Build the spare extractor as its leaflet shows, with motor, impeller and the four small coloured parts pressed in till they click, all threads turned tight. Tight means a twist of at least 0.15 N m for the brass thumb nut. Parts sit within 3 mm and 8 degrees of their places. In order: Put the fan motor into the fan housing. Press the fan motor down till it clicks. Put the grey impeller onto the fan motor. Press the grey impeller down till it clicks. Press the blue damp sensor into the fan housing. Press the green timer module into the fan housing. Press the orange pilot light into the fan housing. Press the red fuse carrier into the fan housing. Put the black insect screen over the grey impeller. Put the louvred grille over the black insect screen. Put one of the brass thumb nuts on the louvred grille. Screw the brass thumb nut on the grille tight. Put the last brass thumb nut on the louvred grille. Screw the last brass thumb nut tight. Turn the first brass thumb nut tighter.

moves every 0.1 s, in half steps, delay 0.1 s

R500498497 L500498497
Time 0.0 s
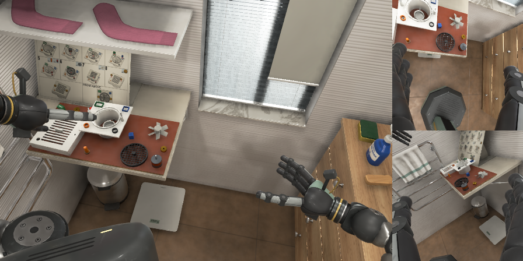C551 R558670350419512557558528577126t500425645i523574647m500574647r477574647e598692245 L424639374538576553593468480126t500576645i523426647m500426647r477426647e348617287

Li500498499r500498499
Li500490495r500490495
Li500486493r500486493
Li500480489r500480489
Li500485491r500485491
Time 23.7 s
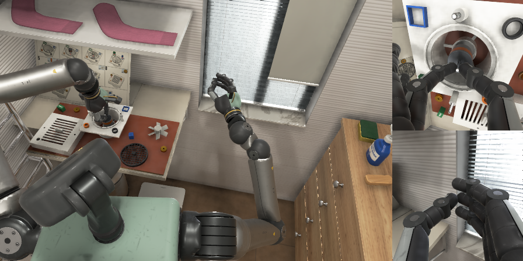C551 R526679457472491595596492528000t500492645i523502646m500506648r477502646e571743344 L419712443504597522482522404001t500511645i523420644m500492646r477422645e361629377

hold
hold
hold
L500502500497500500500
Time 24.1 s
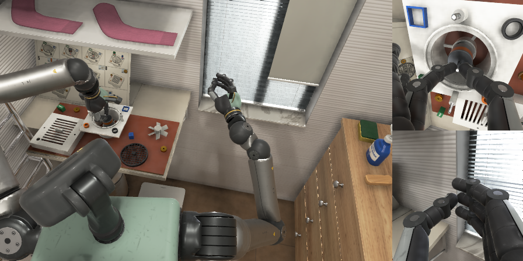C551 R526679457472491595596492528000t500492645i523502646m500506648r477502646e571743344 L419712443504597522482522404001t500511645i523420644m500492646r477422645e361629377

L501504502494500499500
Rm500497498 L501506502493500501500
L500508500494500502500
L500508500496500501500
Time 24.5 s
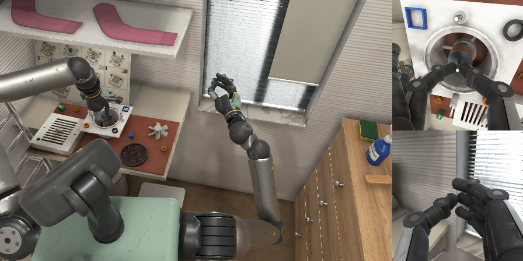C551 R526679457472491595596492528000t500492645i523502646m500506647r477502646e571743344 L419713444504598518482519404001t500511645i523420644m500492646r477422645e363630379

Rt500502499m500497499 L499506498496500501500
L499506498
L499508498497500500500
L499508498
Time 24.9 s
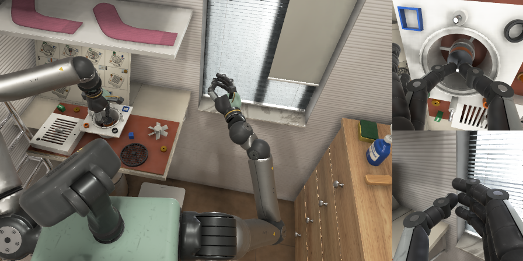C551 R526679457472491595596492528000t500492645i523502646m500507647r477502646e571743344 L419715444503599515481515403001t500511645i523420644m500492646r477422645e365630380

L500506497
L500506497
L499504498
hold
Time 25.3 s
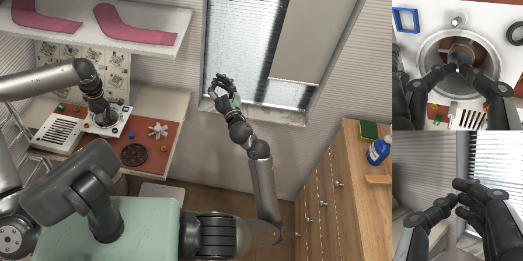C551 R526679457472491595596492528000t500492645i523502646m500506647r477502646e571743344 L420717444503599514481514403001t500511645i523420644m500492646r477422645e365631381

hold
L499500498t500493497m500509496
Lt500498499m500503499
Lt500501500m500499500
Rt500503499m500496499
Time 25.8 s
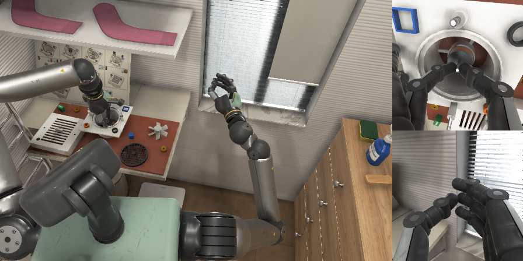C551 R526679457472491595596492528000t500492645i523502646m500506647r477502646e571743344 L420718444503599515481515403003t500511645i523419644m500491647r477422645e365632381

Lt500501500m500499500
Lt500501500
Lt500503500m500497500
Lt500507500i500493496m500494500r500495497
Rm500496498 Lt500506500i500487492m500494500r500488494
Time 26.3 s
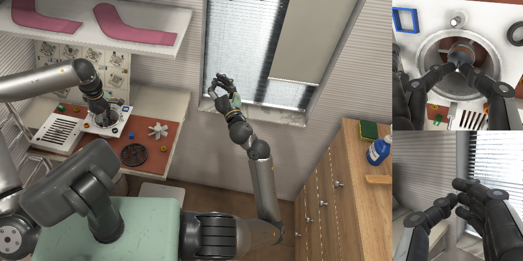C551 R526679457472491595596492528000t500492645i523502646m500506648r477502646e571743344 L420718444503599515481515403006t500513645i523419644m500489647r477422645e365632381

Li500483489r500477485
Rt500502499 Li500487491r500482488
Li500490492
Rm500497499 Li500494495r500495495
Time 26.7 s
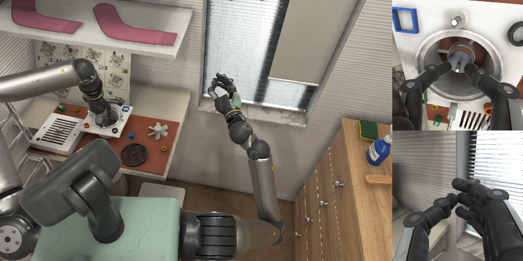C551 R526679457472491595596492528000t500492645i523502646m500506647r477502646e571743344 L419718444503599514481515403017t500518645i523404635m500484647r477403634e365632381

Li500496496r500497497
hold
Li500498499
hold
